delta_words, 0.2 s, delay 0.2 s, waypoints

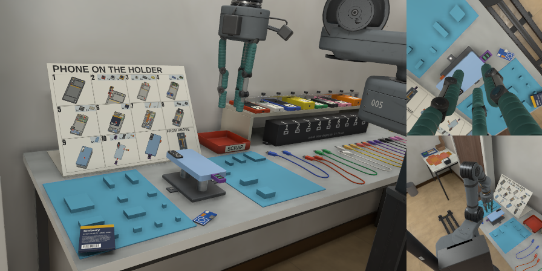R 82 157 763, -1 100 1, 54 1 -84, 33. Base. Camera 390, 3 30 95, 100 -10 0

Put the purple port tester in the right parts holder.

R left 8 up 2 near 41 ccw 2 B500500500
